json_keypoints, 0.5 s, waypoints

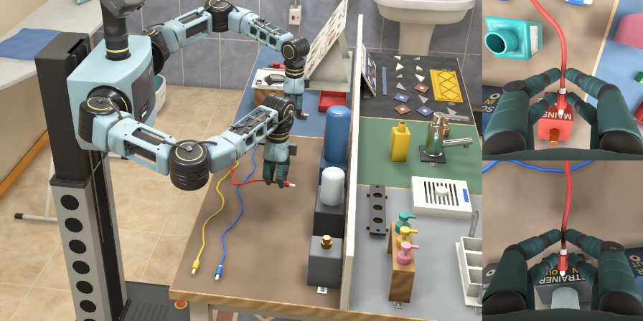R 493 -96 133, 0 0 -100, 13 99 0, 2, tips 18 -8 128, 19 10 129, -19 13 130, -19 -11 130. L 498 303 136, 0 0 -100, -12 99 0, 3, tips 19 10 130, 19 -9 130, -19 -14 131, -19 12 130. Base. Camera 650 -1605 1136, -14 84 -53, 99 16 0
{"right": {"points": [493.1, -96.3, 253.1, 491.6, -107.1, 133.1, 494.4, -85.5, 133.1], "thumb": [18.5, -8.4, 128.4], "index": [18.6, 9.5, 128.6], "middle": [-18.6, 12.6, 129.9], "ring": [-18.6, -11.5, 129.8]}, "left": {"points": [498.2, 303.5, 256.2, 496.5, 314.7, 136.2, 499.3, 291.9, 136.2], "thumb": [18.7, 10.0, 130.3], "index": [18.6, -9.2, 129.9], "middle": [-18.6, -13.6, 130.8], "ring": [-18.6, 11.9, 130.4]}, "base": [0.0, 0.0, 0.000]}

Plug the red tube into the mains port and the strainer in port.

{"right": {"points": [539.5, -80.7, 173.3, 539.2, -90.4, 53.3, 539.4, -70.4, 53.3], "thumb": [18.5, 24.1, 101.8], "index": [18.6, -35.8, 81.8], "middle": [-18.6, -36.5, 79.3], "ring": [-18.6, 36.2, 79.5]}, "left": {"points": [540.6, 301.2, 173.4, 540.3, 310.1, 53.3, 540.4, 290.1, 53.5], "thumb": [18.7, -8.2, 120.3], "index": [18.6, 17.8, 113.9], "middle": [-18.6, 16.4, 113.8], "ring": [-18.6, -16.1, 114.4]}, "base": [-0.2, 0.1, 0.000]}
